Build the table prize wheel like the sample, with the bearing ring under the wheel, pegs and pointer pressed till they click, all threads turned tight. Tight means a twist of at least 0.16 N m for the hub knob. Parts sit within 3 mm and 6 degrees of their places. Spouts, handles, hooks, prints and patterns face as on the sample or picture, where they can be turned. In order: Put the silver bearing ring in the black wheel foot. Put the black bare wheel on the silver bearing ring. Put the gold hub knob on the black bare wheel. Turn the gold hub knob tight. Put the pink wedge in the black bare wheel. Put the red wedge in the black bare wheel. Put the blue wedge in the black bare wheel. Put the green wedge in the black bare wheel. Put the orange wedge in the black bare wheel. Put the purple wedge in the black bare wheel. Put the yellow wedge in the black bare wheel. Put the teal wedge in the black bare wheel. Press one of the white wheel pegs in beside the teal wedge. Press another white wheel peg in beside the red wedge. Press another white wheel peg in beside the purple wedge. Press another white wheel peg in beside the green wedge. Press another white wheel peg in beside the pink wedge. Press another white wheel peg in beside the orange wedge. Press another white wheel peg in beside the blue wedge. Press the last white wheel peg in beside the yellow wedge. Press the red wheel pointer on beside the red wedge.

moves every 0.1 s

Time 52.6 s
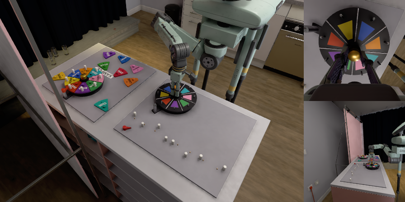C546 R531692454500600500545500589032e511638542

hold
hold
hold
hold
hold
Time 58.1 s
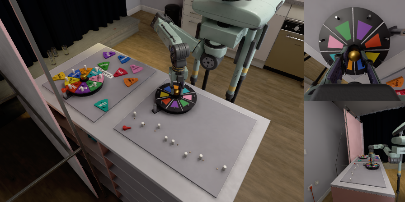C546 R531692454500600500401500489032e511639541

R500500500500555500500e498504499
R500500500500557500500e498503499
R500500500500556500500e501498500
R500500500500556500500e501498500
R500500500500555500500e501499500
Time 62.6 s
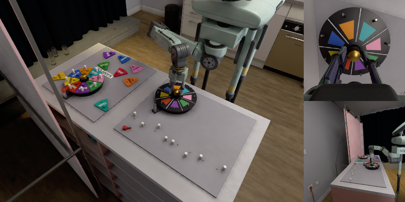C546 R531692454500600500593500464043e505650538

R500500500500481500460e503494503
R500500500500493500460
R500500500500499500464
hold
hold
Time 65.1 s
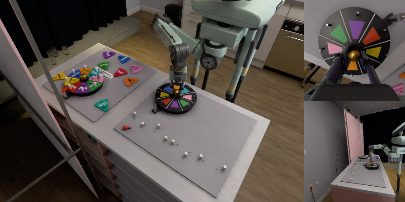C546 R531692454500600500401500517032e510640541

R500500500500556500500e502497501
R500500500500556500500e501498500
R500500500500555500500e498503499
R500500500500556500500e498504499
R500500500500556500500e502498500
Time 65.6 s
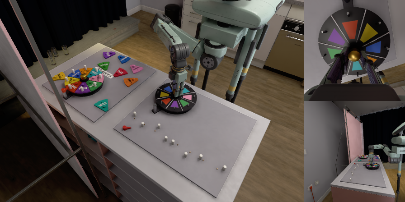C546 R531692454500600500463500593032e510640541

R500500500500557500500e502497500
R500500500500555500500e499501499
R500500500500545500500e499501499
R500500500500535500500
R500500500500520500500
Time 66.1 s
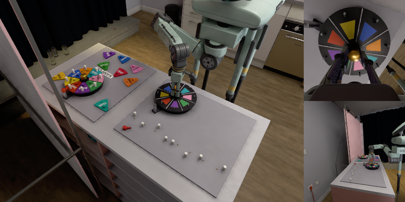C546 R531692454500600500540500592032e511639542

hold
hold
hold
R500500500500501500511
hold
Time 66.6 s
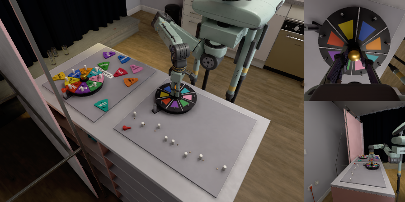C546 R531692454500600500543500590035e511638542

hold
hold
R500494500
R499483501
R493474508500501500500
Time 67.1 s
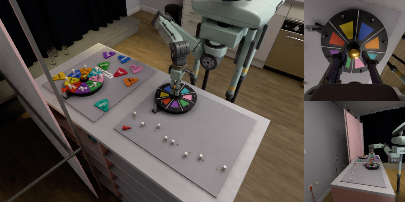C546 R531688454500600500543501590043e512637542

R484468519500503500500
R475474530501504500487
R470488537501505499500
R466500540500506500500
R465507542500506500500e521520536
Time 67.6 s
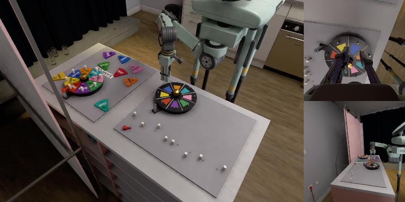C546 R516680471500600499551501586030e519642557

R464509543501506500500e530505534
R465509542501506500500e529503529
R465509542501506501500e529500525
R465510542500506501500e529498522
R466509541501506501500e523502518
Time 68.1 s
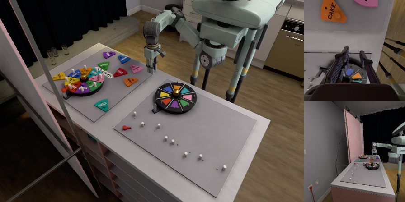C546 R497684493501600499560500580030e534645572

R465509541501506501500e515509514
R464510542501506500500e512509511
R465510542500506500500e516496508
R465510543500506501500e514494506
R466509541501506501500e506501504
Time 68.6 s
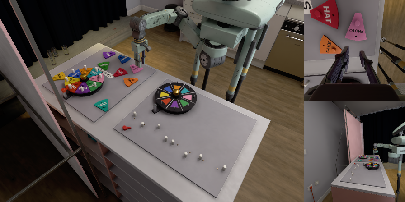C546 R479689515501600499569500573030e541646577

R468510538501506501500e501507503
R472512532501505501500e499508502
R479512524501503501500e497508501
R487514514500502501500e499508502
R493512507
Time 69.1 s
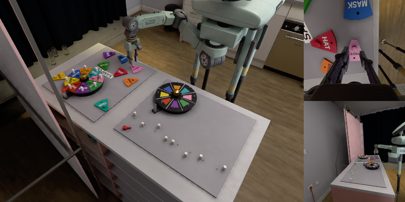C546 R468696529501600499574500568030e541650579

R497506503
hold
R500500500
hold
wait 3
R501509499
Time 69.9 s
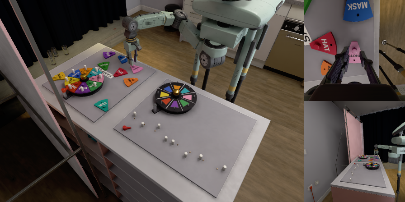C546 R467697529500600500574500568030e541651579

R501516499
R500518499
R500514499
R500508500
hold
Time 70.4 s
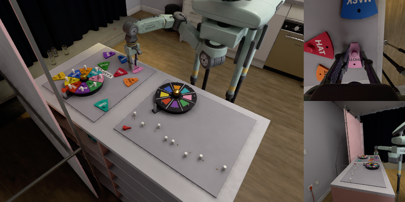C546 R467704529500600500574500568030e541655580

hold
R500500500500500500470
hold
hold
hold
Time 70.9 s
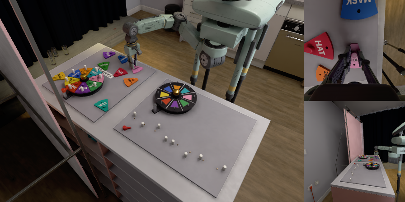C546 R467704529500600500574500568017e541655580

hold
hold
hold
hold
R501499499
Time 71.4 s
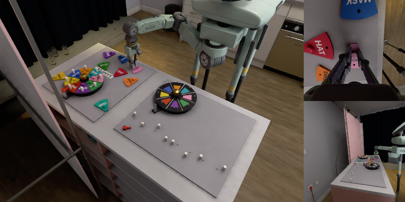C546 R467704529500600500574500568015e541655580

R505492495500499500500
R512483488500497500500
R523479477501494500500e504485498
R532481468500492500500e505484498
R537484462500491500500e503488498
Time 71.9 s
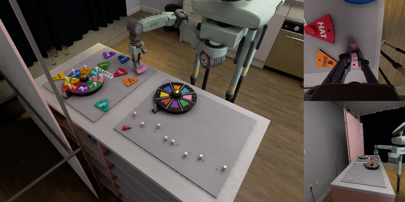C546 R476696520499600501568500573015e543650580

R538486461500491499500e499491497
R539487460500490499500e497490495
R539487460499490499500e495488493
R539487460499490499500e492488491
R539487460499490499500e489487488
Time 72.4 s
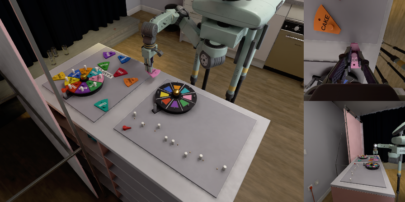C546 R497689499499600501554500584015e541644577

R538488461499490499500e488486486
R539487459499490499500
R539487460500490499500e475493479
R539487460500490499500e469497475
R539487459499490499500e469494470
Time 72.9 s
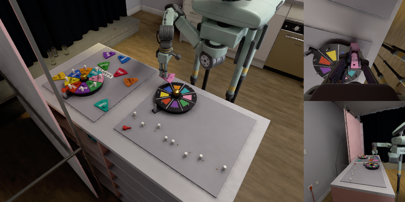C546 R518683479499600501538500592015e531638566

R538487460499491499500e466495464
R538488461499491499500e466495459
R538490460500490499500e463497452
R535497464500491499500e469497452
R531505468499492499500e471505453
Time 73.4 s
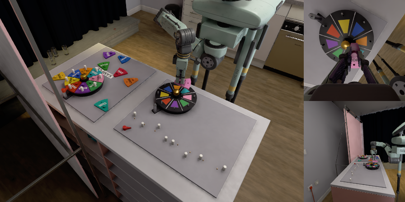C546 R538678459499600501522499598015e514635544

R523514476499494499500e478508465
R515521484499496499500e486508477
R508523492
R503520497
R500512499
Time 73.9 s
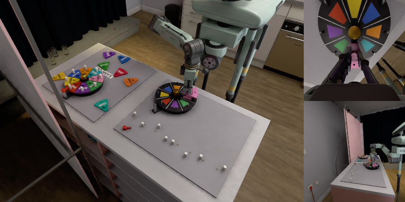C546 R545687451500600500516500599015e507638533

R500504500500500500500
hold
R500500500
hold
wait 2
R500502500500499500500
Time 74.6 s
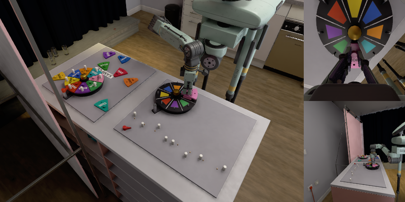C546 R545688451500600500516500599015e507639533

R500505501
R500509501
R500512501
R500513500
R500511500
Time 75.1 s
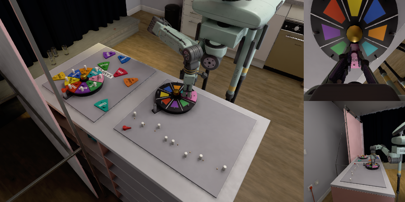C546 R545694452500600500515500599015e506641533

R500506500
hold
R500500500
R500500500
R500500500500500500510
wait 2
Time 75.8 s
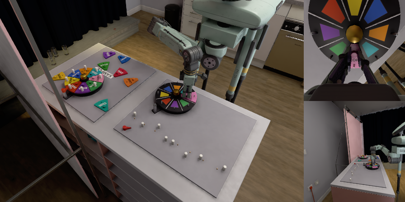C546 R545695452500600500515500599019e506641533

hold
R500498500
R499489500
R497477501500499500500
R490466506500497500500
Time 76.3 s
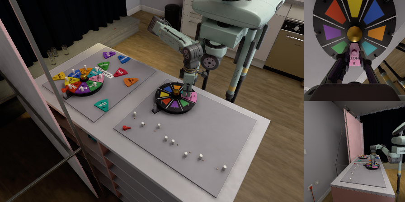C546 R545690452500600500514500599026e506640533

R481462511500495500505
R469471519500492500500
R459484525501489500500e510513531
R453497527501487500500e520504540
R453504528500487500500e524501539
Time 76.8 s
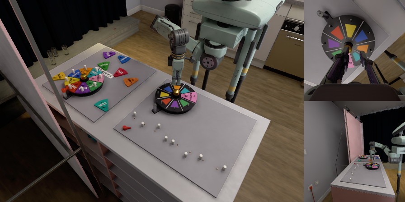C546 R527678462501600500498500600031e512644547

R453507528500488501500e523502534
R453509529500487501500e522501528
R452509529501487501500e518502523
R453508528500487501500e516501518
R452509528500487501500e514501515
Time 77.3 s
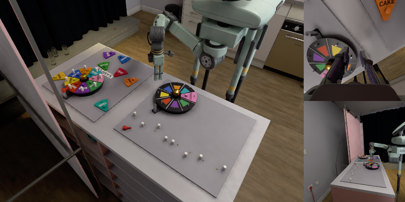C546 R503682476501600500476501597031e521645561

R452508528500487501500e509504511
R452508528501487501500e508500508
R452509529501487501500e505501505
R453509529500488501500e500507503
R453509528500488501500e499504501
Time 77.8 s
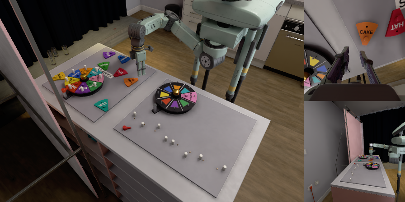C546 R478686490501600500454501589031e524647565

R452509528501487501500e498497497
R453508528501487501500e495500495
R452509528500487501500e491507494
R453511528500487501500e488511492
R459511524501489501500e488510491
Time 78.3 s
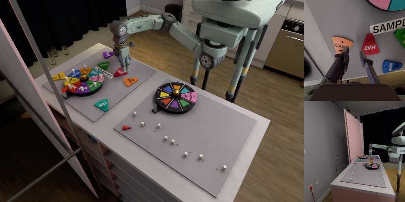C546 R453690505501600499435501576031e520649562

R467512519501491501500e490509492
R477513513501494502500
R486514508501496502500
R493510504
hold
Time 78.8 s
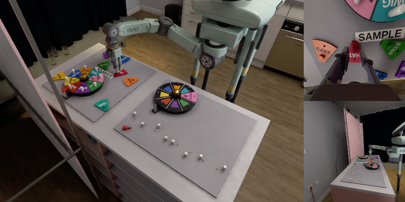C546 R443696511500600500428500569031e517654559

R500501500500500500500
hold
hold
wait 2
R500508500
R500516500
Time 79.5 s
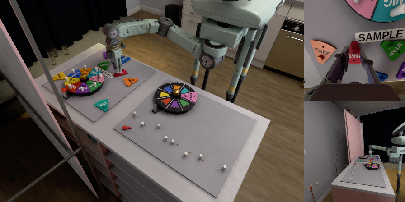C546 R443699511500600500428500569031e517654559

R500518501
R500514501500500500470
R500508500
hold
hold
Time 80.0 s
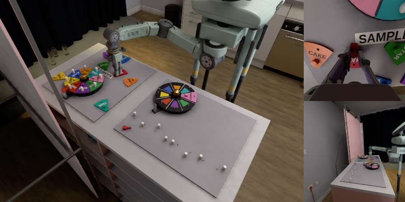C546 R443704511500600500428500569017e517658560

hold
hold
hold
hold
R501499499
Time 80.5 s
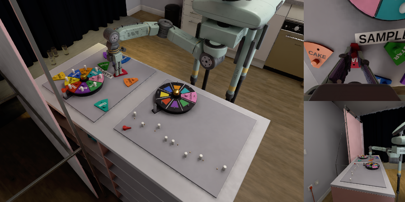C546 R443704511500600500428500569015e517658560

R506492496500495500500e503492501
R512485490500487500500
R523482480500475500500
R533483471500463500500
R539486466500457500500e504492502
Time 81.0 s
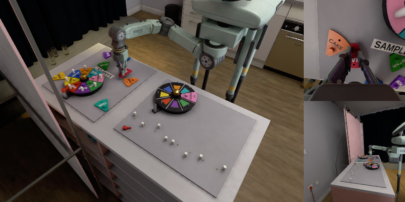C546 R454696501499600500406499533015e519655562

R539489466500456499500e506482500
R540490465500455499500e503485498
R541491465500455499500e498496496
R540491465500455499500e494502494
R541491464500454499500e495493491
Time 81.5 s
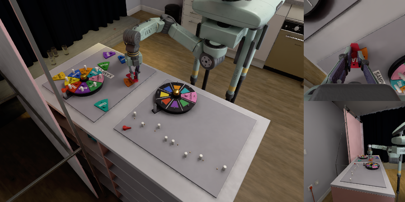C546 R475691483499600500412499453015e519650561

R540490464500455499500e495487489
R540490464500455499500e491491486
R540491465500455499500e487498483
R540491465500456499500e483503479
R540491464500455499500e482502476
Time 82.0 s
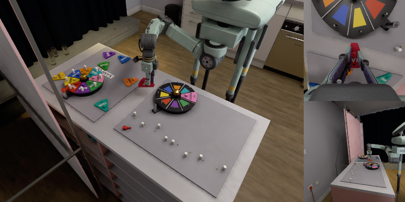C546 R497686465499600500474500403015e514647553

R540491464500455499500e487489474
R540492465500455499500e488487472
R539494467500457499500e484496467
R534499471499462499500e483505469
R525505477499471499500e487506475
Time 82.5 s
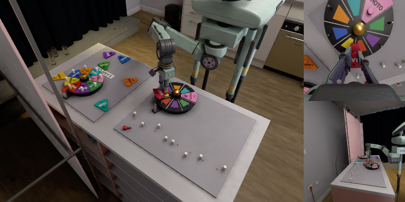C546 R516684448500600500548500412015e506644537

R516511485499481500500e491508484
R509514492500490500500
R503510497
hold
hold
hold
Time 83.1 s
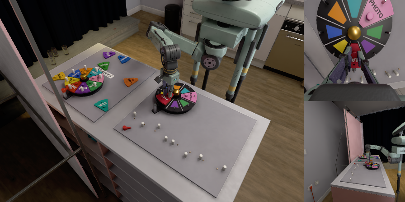C546 R520688445500600500559500419015e503647532

hold
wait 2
R500502500500499500500
R501505500500498500500
R501510500
R500514500
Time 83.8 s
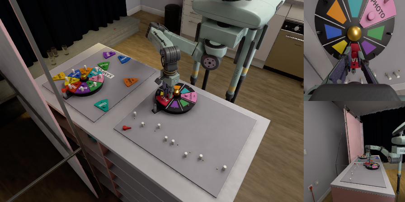C546 R520691445500600500560500420015e503649532

R500514500
R500511500
R500506500
hold
hold
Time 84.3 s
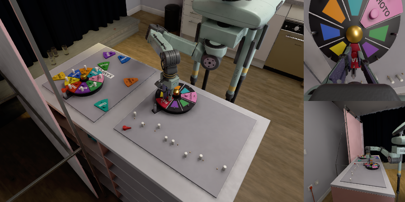C546 R520695445500600500560500420015e502652532

R500501500500500500510
hold
hold
hold
R500498501
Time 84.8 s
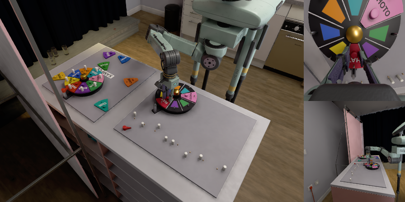C546 R520695445500600500560500420026e502652532

R497489504500501500500e504492505
R493480510500504500505
R484480525500509500500e514491526
R474486539500514500500e525487543
R469494546500516500500e530490548
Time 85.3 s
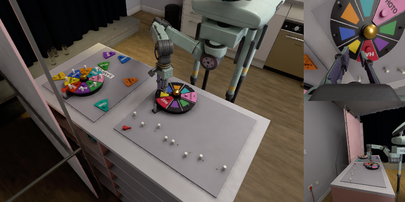C546 R512687457500600500547500412031e508647543

R468499547500516500500e528500544
R468502548500517500500e526508539
R468503548501517500500e530499535
R468503548501517500500e533491531
R468502547501517500500e529494526
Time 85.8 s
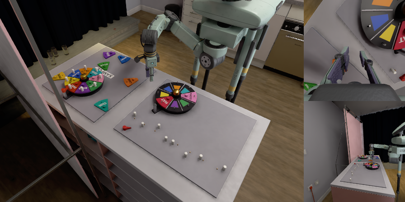C546 R494688482500600500518500402031e524646564

R468502548500517500500e525501523
R468503546500516501500e520506519
R467503548501517501500e518505516
R469502546501516500500e513504511
R468502547501517500500e512504510
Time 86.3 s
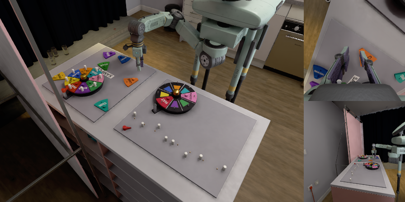C546 R477690507501600500488500401031e534648574

R469502546501516501500e509503507
R469503546501516501500e507502505
R468503547500517501500e503502503
R467503547500517501500e500502501
R468502546501516501500e496501498
